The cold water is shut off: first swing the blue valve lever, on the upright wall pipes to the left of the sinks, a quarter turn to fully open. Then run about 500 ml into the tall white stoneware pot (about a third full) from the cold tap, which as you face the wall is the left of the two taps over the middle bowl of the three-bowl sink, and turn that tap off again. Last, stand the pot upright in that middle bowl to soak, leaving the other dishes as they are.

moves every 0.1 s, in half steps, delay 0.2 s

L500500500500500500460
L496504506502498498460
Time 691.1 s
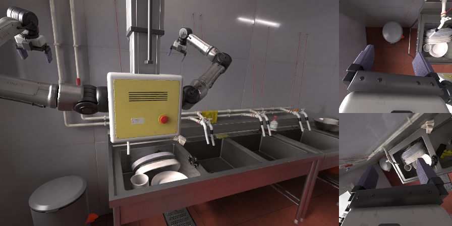C514 R511475573467585540593536499094e583484520 L341492458480585549597511521094e337508378

L493508514506496494460e498506500
L486514529513492487500e496512500
L478522539519488483500e487530511
L473528550523484479465e476548528
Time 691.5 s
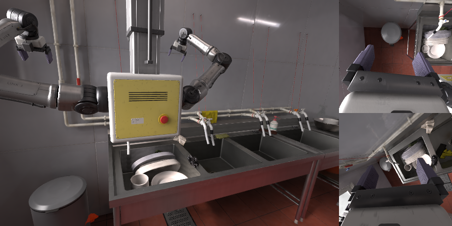C514 R511475573467585540593536499094e583484520 L340493462483584552597505524085e336510378

L472530556525484476500e483540517
L470528556525482476500e496522498
L469528554525482476500
L468530556527482476500
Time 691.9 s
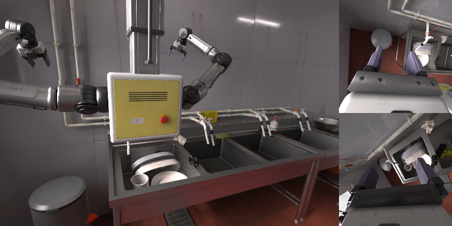C514 R511475573467585540593536499094e583484520 L334500473489576564592484535050e333517381

L468530556527482476500
L470530556527482476500
L470530556525482476500
L468530556525482476500
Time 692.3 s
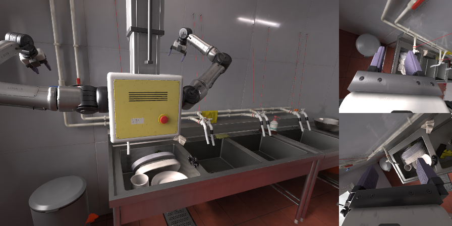C514 R511475573467585540593536499094e583484520 L327506485493564576582461541050e333519380

L465530554527482476500
L465528554527482476500
L467528554527482476500
L468528556527482476500
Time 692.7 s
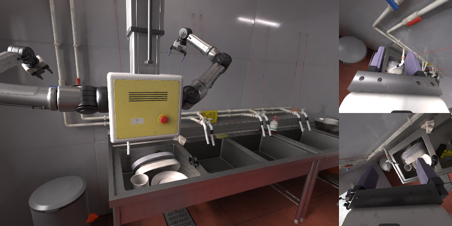C514 R511475573467585540593536499094e583484520 L320512497493551586568439542050e332521382

L467528554527482476500
L467528554525482476500
L465530554525482476500
L465528554527484476500
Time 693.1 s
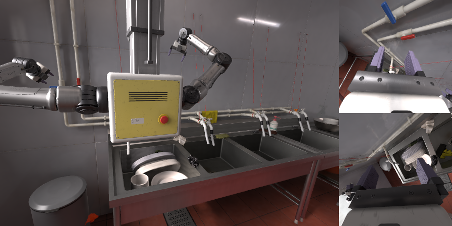C514 R511475573467585540593536499094e583484520 L313519509489535593550421536050e329525388

L467530552527484476500
L465528552525482476500
L465528552525482476500
L465530554526482474500
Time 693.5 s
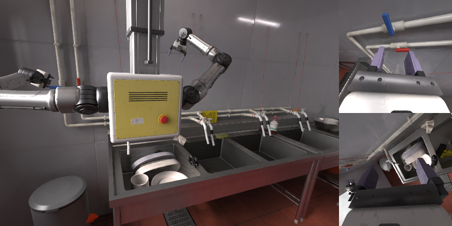C514 R511475573467585540593536499094e583484520 L306525521482520596531408525050e326532397

L465530552526482474500
L465528550525482476500
L467524546523482479500e502566558
L474522538517486483500e505560550
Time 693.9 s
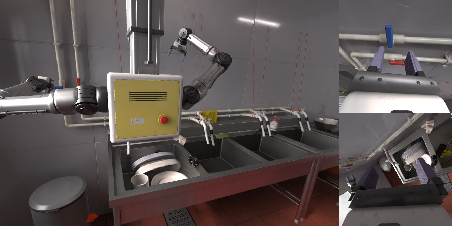C514 R511475573467585540593536499094e583484520 L299531532472506596511401510050e325544409

L482514525513490487500e507548540
L489510513508494493500e508538524
L494502504e505522512
Le502512506
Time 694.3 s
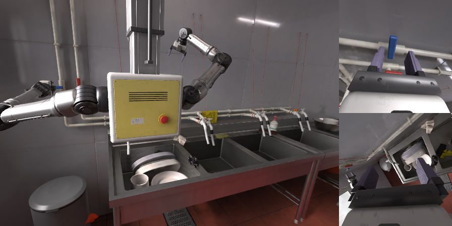C514 R511475573467585540593536499094e583484520 L295534538465500594500400500050e326554417

hold
L500500500500500498500
hold
L500500500500500500492
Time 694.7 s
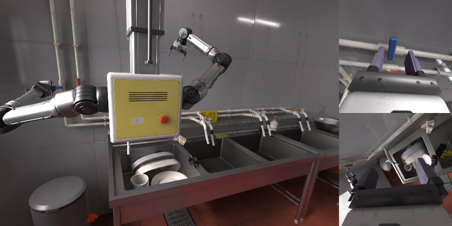C514 R511475573467585540593536499094e583484520 L294534538465500594500400500050e326556417

L499502510
L494504524
L489504541
L483504551
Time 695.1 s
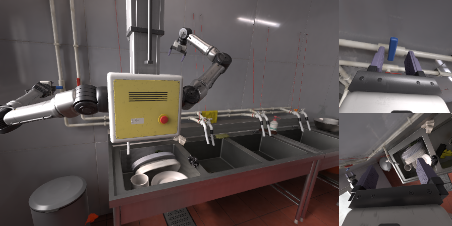C514 R511475573467585540593536499094e583484520 L294535540465500594500400500048e327557420

L485506551e503502554
L489506541e503496542
L492504525
hold
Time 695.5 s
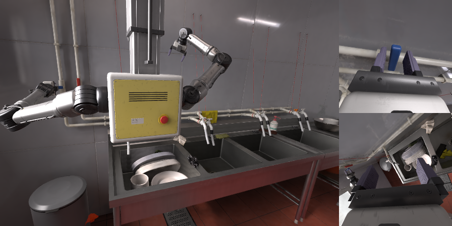C514 R511475573467585540593536499094e583484520 L291536551465500594500400500042e327557431

hold
L500500498500500500460
L500500500500500500460
L500500500500500500460
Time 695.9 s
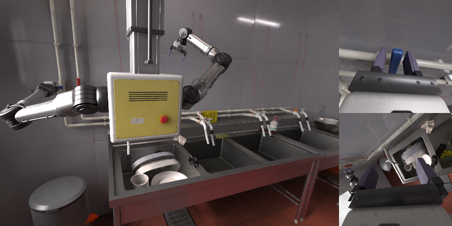C514 R511475573467585540593536499094e583484520 L290536552465500594500400500042e328557432

L500500500500500500464
hold
L500500500
hold
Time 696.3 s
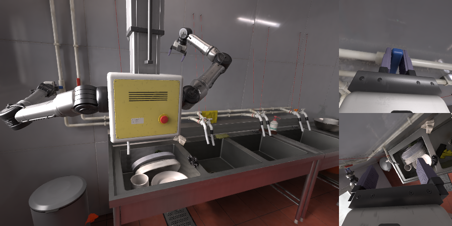C514 R511475573467585540593536499094e583484520 L290536552465500594500400500022e328557432

L500498500498500504500
L500494500495500512500
L500490500492500525500
L502484500486500535500
L502482500485500541500
L504482502485500541500
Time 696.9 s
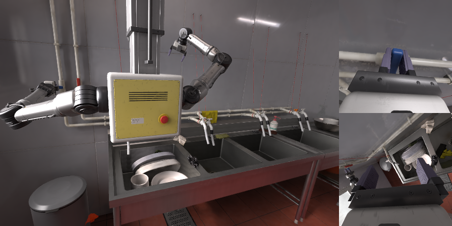C514 R511475573467585540593536499094e583484520 L290535552465500594512401505022e327555432

L504482502485500541500
L506482502486500539500e494476496
L506484502486500539500e494474496
L508484503485500541500
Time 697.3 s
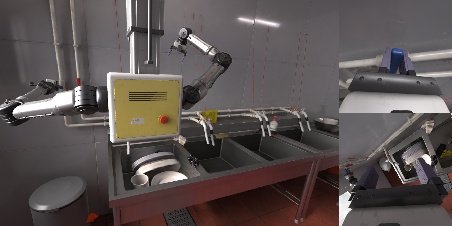C514 R511475573467585540593536499094e583484520 L291532552465500594537408514022e326551432

L510484503485500541500
L510484503486500539500
L510486503486500539500
L512486503486500539500
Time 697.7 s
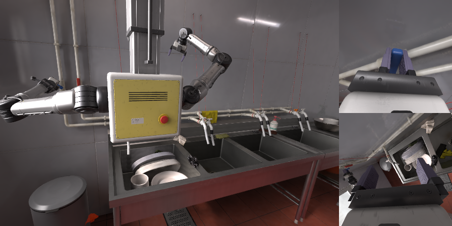C514 R511475573467585540593536499094e583484520 L293529553465500594561425523022e325547431

L514486505484500539500
L514486505484500539500
L514488505486500539500
L514488505486500539500e498482498
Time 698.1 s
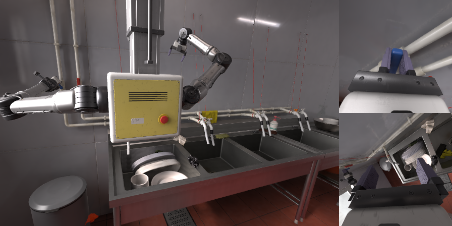C514 R511475573467585540593536499094e583484520 L295527553465500594577443529022e325545432

L516490505484502539500
L516490505484502539500
L516492507484502539500
L518492507484500539500e500498504
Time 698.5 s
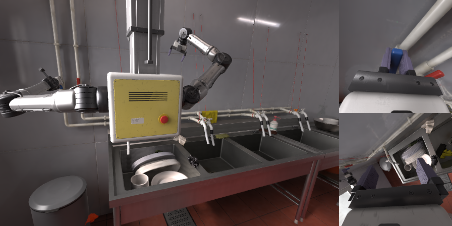C514 R511475573467585540593536499094e583484520 L297526554465500594588467534022e325542432

L518494507484500539500
L518496507486502539500
L516496505488502533500
L514496505490500527500e500500506
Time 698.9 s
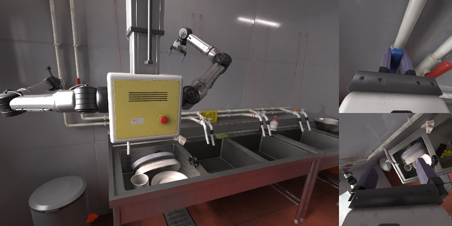C514 R511475573467585540593536499094e583484520 L300525555465500594593494535022e325541433

L512498503493500520500e502508504
hold
L510498503
hold
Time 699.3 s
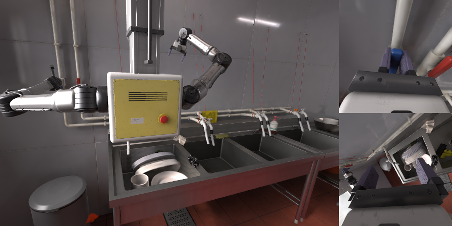C514 R511475573467585540593537499094e583483520 L301525556464500593593503536023e325542433

R500500500500500500460 L510498503495502510527
R500510498500496500460
R498526494502492500460 L512498501
R495548488504486500500
R493572482506480500460 L512498499497502510500
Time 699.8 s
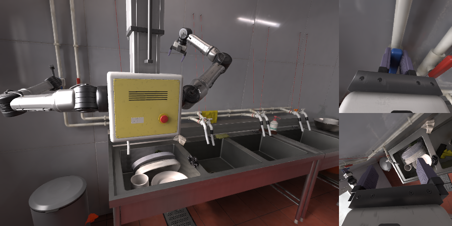C514 R511477573466585540593537501089e584485520 L301525556464500593593504536023e325542433

R493590478506474500460 L506500496
R490598475506472500460 L502502494
R490602475506470500460 L507502482
R490604475508470499460 L514504463
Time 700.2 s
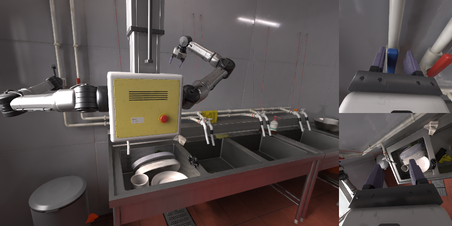C514 R509493569460584538592536517053e592497520 L303524555465499594593508535050e325542432

R490604473508470499461e533554484 L524504442
R490602473508470499500e531550482 L533502428500500500518
R492602472506470500500e527550484 L548510435496506502500
R490602475506470500500e523546486 L561518454490516503500
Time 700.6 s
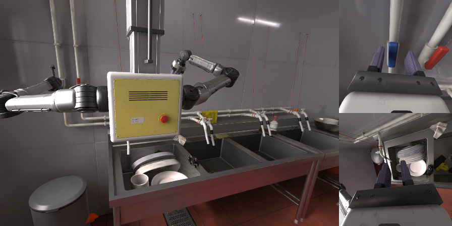C514 R507515563453582533586533539017e599509517 L306525546465500594593508535050e324542421

R490604475508470499500 L577530479484524503500
R490604475508470499500 L590536498482530505500
R492602472506470500500 L597542510480532505500
R492602472506470500500 L597542514480534507500
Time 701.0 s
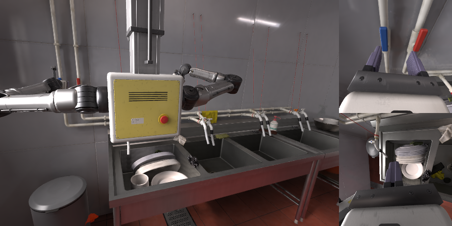C514 R505537558447580527575530559000e604519514 L320529538477507597597513522068e324539412

R492602472508470499500 L597542512480534507500e497488516
R492604474508470499500 L597542512480534505500
R490602475508470499500 L595542510480532505500
R490604473508470499500e496516506 L597544510480532505500
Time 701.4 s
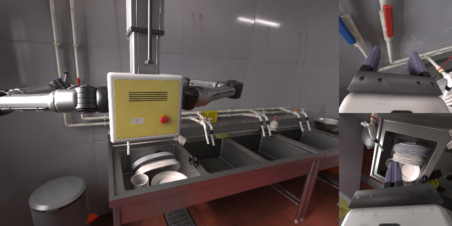C514 R503559552442579518560527575000e606526513 L341539540500520598598520496068e324537416

R492602472508470499500e493508510 L597544510480534507500
R494602472508470497500e489514519 L597542510480534507500
R492602474508470497500e484518525 L595542508480532507500
R492602474508472499500e480522529 L595542508480532505500
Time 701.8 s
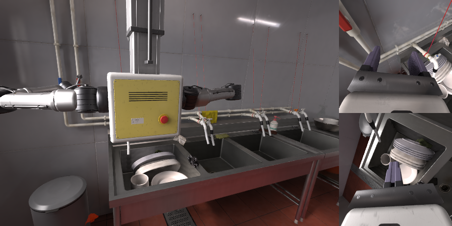C514 R501582546439579510542521588000e604529515 L362548542522534591593522470068e324537425

R492604472508472499500e476528530 L597544508480534505500
R492604472506470500500e472532534 L595542506480534507500
R492602472506470500500e468544532 L595540506480532507500
R492602474508470499500 L593540506480532505500
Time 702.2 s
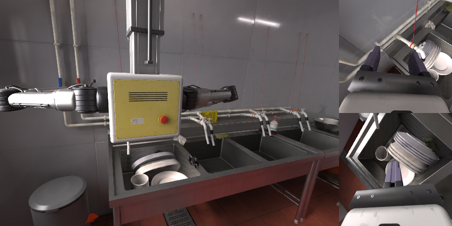C514 R499604540439579501521516596000e599535522 L382557543541548578581520445068e325537437

R494604472508470499500 L595542506480534505500
R494602472508470499500 L595542506480532507500
R494602474508472499500e458554527 L593542506480532507500
R494604474508472497500e457560523 L590542504480532505500
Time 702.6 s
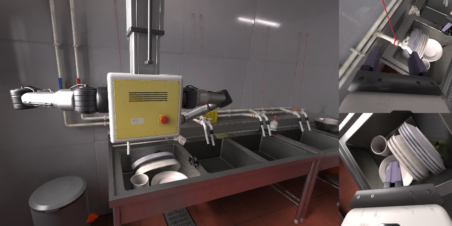C514 R498626534440579491499510599000e591545529 L403566545555560558565514425068e330539454

R494604472508470497500e457566517 L588538502482532505500
R492602474508470499500 L580536503482528505500
R494598474508472499500e454564509 L566528504486522505500
R495590478508474499500e460564501 L544520503490516505500
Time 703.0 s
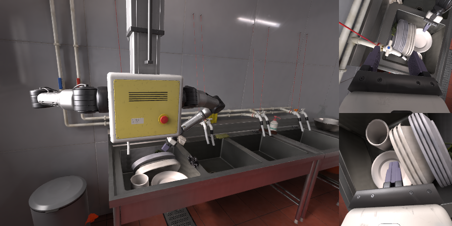C514 R496649529443581483477505597000e581558534 L422574545563570535545505411068e339542471

R497574480506478500500 L524512500494510502500
R497552486504486500500 L510506499
R500528496502492500500
R500512498
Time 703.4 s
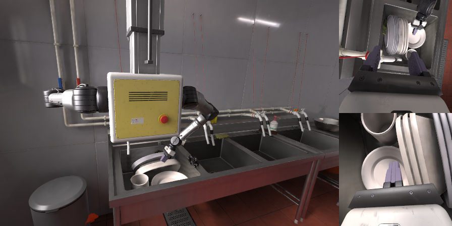C514 R495667524447582477461500592000e574569534 L430579546564573524535500406068e343543477

hold
hold
R500502502
R500516504
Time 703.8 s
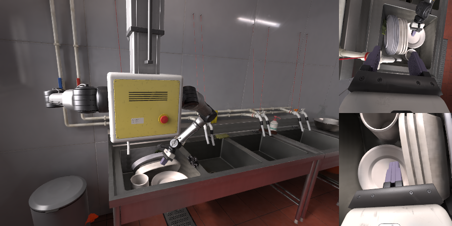C514 R495669523448582476459500591000e573570534 L430578546564573524535500406068e343543477

R498532504
R498546504
R496550506
R498538506502500498500
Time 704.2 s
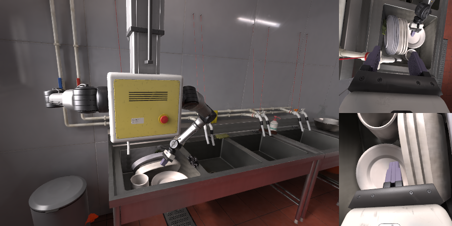C514 R494674524448582476458500591000e571575533 L430578546564573524535500406068e343543477

R498520506
R499506508
R498502506
R496500506
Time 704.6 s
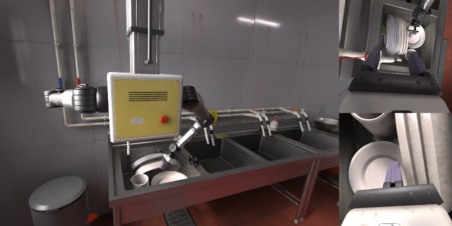C514 R494680525448582476458500591000e569579531 L430578546564573524535500406068e343543477

R496498506
R496498506
R496498506
R497496508
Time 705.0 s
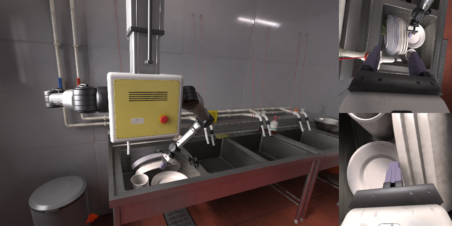C514 R493680526448582476458500591000e568579531 L430578546564573524535500406068e343543477

R495496508
R495498508
R496498506
R496500504
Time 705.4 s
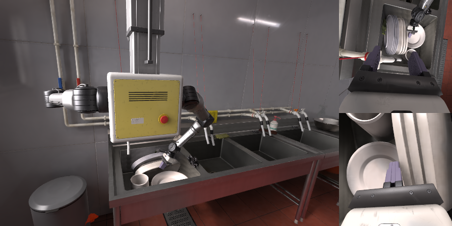C514 R493680528448582477459500591000e568579532 L430578546564573524535500406068e343543477

R496500504
R498500504
R498498502
hold
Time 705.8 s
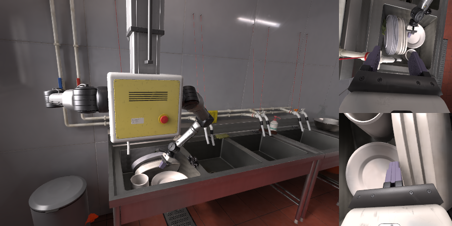C514 R492680528448582477459500591000e568579532 L430578546564573524535500406068e343543477

hold
hold
R503494488
R504486472500500500540
R497482456
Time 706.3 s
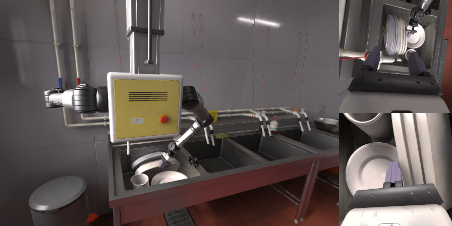C514 R492679528448582477459500591000e568578532 L430578546564573524535500406068e343543477

R485484447e500498502
R464490440498502502500e508530475
R452496433e508550461
R441498430500504500500
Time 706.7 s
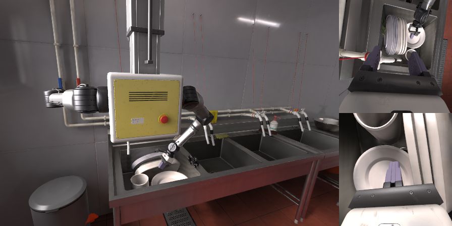C514 R490676519448582477459500591003e569578532 L430578546564573524535500406068e343543477

R435496428
R433496424500506500500
R433496422500506500500
R437498426
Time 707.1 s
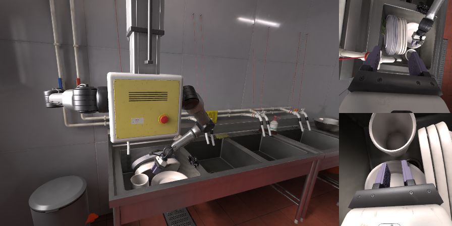C514 R477675504447582478461500592039e567592522 L430578546564573524535500406068e343543477

R442496434500504500500e466550462
R455498449
R470498464
R485498481
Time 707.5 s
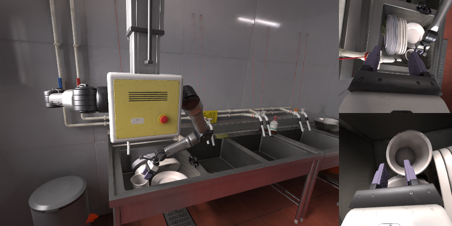C514 R464675489447582479464500593040e561603513 L430578546564573524535500406068e343543477

hold
R500500500
hold
hold
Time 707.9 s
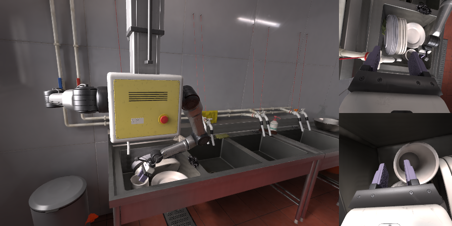C514 R461674485447582479464500593040e559605512 L430578546564573524535500406068e343543477

R498516498
R496532498
R492548495
R490556495500502500496
R492556495
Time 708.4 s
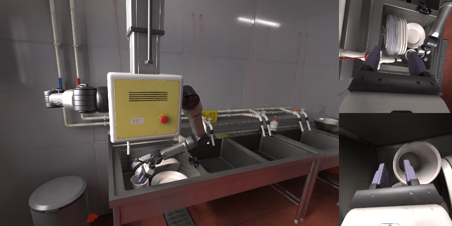C514 R461679485447582479464500593040e557607510 L430578546564573524535500406068e343543477

R494548496
R496540498e478508497
R496530500
R498518502
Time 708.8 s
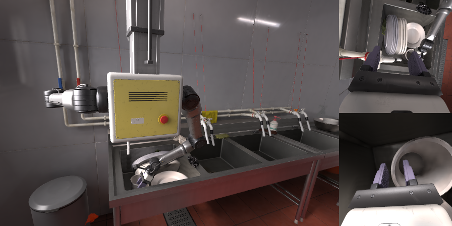C514 R459690484447582480465500594036e551610507 L430578546564573524535500406068e343543477

R500506500
R500502498500500500464 L500500500
hold
hold
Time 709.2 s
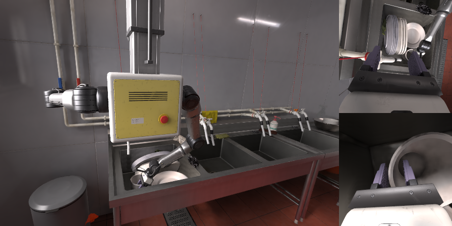C514 R459693484447582480465500594036e550610507 L430578546564573524535500406068e343543477

hold
hold
hold
hold
